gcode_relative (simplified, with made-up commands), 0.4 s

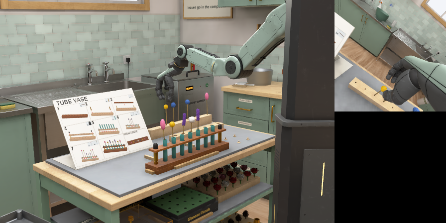R 657 493 213, -1 0 -100, 70 71 -1, 34, tips 19 30 149, 31 82 150, 8 82 150, -13 49 80. Base. Camera -1382 484 592, 98 0 -22, 0 -100 -1

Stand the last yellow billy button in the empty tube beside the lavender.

G91 G1 X2.8 Y0.2 Z-15.8 A0.0 B0.0 C0.0 S33.6
